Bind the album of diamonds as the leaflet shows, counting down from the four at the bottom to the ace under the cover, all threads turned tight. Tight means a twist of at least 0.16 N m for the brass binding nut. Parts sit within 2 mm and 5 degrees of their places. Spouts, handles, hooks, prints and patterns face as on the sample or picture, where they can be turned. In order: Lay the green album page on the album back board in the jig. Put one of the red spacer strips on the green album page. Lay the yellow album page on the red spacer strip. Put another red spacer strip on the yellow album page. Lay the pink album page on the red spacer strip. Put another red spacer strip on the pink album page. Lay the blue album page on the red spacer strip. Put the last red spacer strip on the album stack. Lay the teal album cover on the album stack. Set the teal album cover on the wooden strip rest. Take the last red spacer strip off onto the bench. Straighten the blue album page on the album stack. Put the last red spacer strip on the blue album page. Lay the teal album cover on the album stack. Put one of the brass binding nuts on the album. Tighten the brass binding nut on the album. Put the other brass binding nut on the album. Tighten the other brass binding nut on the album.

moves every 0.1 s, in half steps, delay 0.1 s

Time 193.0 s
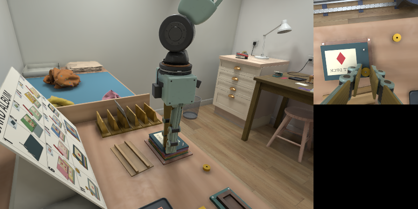C524 R509584375500600501518501402023e584410355

R500500500500588500500
R500500500500586500500
R500500500500584500500
R500500500499586502500
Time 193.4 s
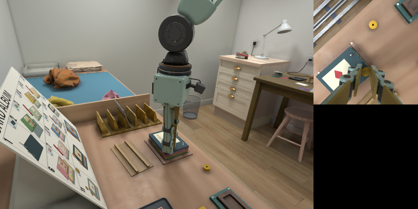C524 R509584375500600501458501409022e584411355

R499500502499588502500
R502500501500588500500
R502500501501588498500
R500500500500586500500
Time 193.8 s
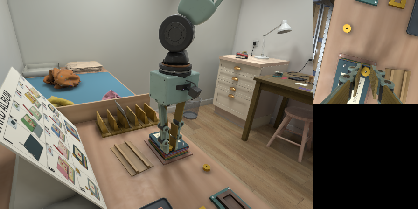C524 R509585375500600500414500450022e584411355

R502500501500586500500
R502500501500588500500
R503500500500570500500
R501500498500536500500
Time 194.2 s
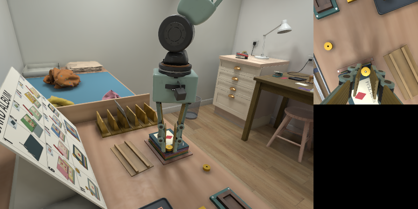C524 R509585375500600500400500508023e584411355

hold
R500500500
hold
R500500500500518500500
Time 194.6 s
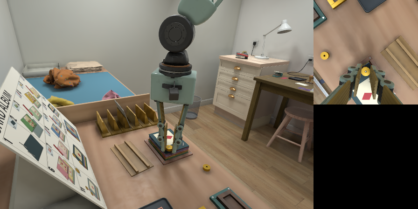C524 R509585375500600500403500524022e584411355

R500500500500550500500
R500500500500576500500
R500500500500586500500
R502500501500590500500
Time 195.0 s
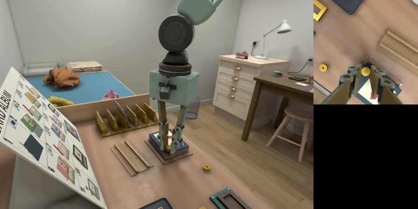C524 R509585375500600500418500557023e584411355

R502500501500582500500
R501500498500550500500
R498500499500518500500
R500498500
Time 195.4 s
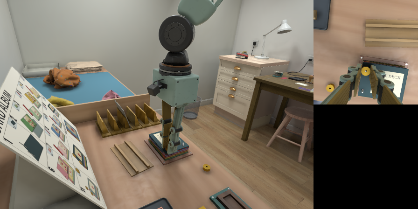C524 R509585375500600500453500588022e584411355

R500498500
hold
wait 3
R498498499500500500514
hold
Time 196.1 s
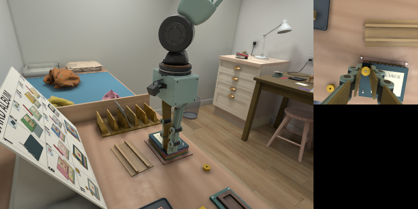C524 R509585375500600500453500588021e584411355

hold
hold
hold
hold
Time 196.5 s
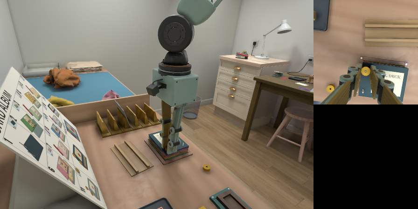C524 R509585375500600500453500588027e584411355

hold
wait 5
R502500501
R502502501
hold
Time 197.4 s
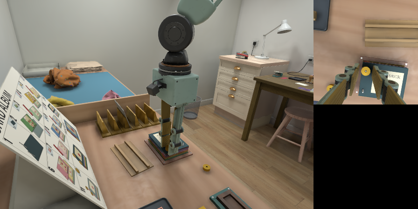C524 R509584375500600500453500588035e584411355

hold
hold
R500492500
R500484500500498500500
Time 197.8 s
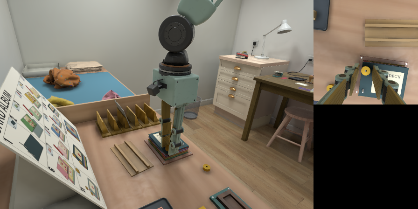C524 R509585375500600500453500588036e584411355

R501472498500490500500
R504466498500476500500
R508466496500452500500
R512472494500432500500
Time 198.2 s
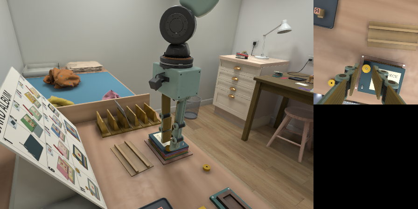C524 R510578375500600500438499578035e587406354

R519486491501420498500
R524492490501418498500
R531500488500416497500
R535506486498416499500
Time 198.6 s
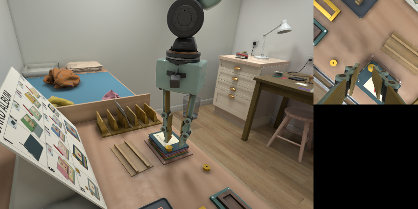C524 R514576373500600501408499538036e589403353

R535510486498418499500
R538508485500418500500
R536508484501418498500
R536508484500418497500
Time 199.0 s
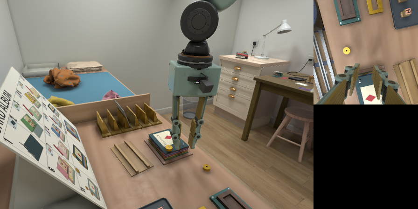C524 R522578370499600501402499479036e592400352

R535510486500418497500
R537510487500418497500
R538508485500416497500
R536508484500416497500
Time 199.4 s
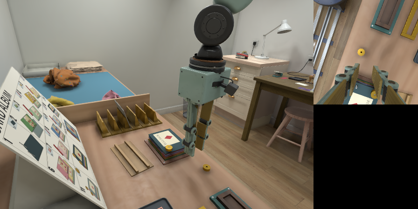C524 R529580367499600501430500428036e593397351

R536510484501418498500
R535508486500420500500
R531514488498434499500
R524518490500452497500
